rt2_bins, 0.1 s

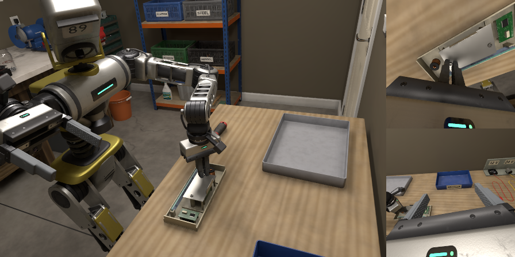R 342 -359 345, 91 2 -42, 9 -99 14, 110. L 427 -22 55, 0 0 -100, -66 -75 0, 7. Base. Camera 719 -639 622, -38 77 -51, 91 39 -10

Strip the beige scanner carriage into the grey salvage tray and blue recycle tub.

0 128 128 128 128 128 128 0 128 128 128 128 128 171 255 128 128 128
